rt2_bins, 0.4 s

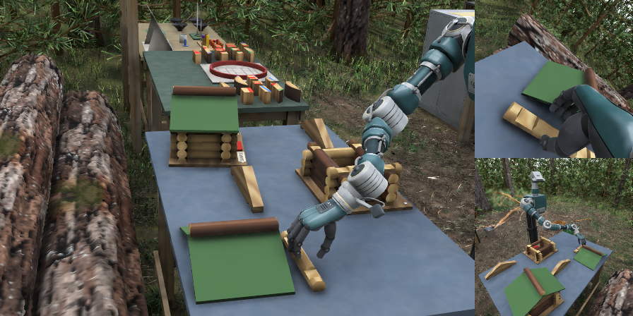R 632 186 59, 16 0 -99, 99 0 16, 44, tips 15 18 124, 21 76 125, 4 76 125, -13 77 121, -28 78 109. Base. Camera 1099 1201 789, -24 -88 -41, -97 24 4

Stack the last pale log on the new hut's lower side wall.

0 127 128 115 130 128 128 140 128 128 128 128 128 128 128 128 128 128 128 128 128 128 128 128 128 128
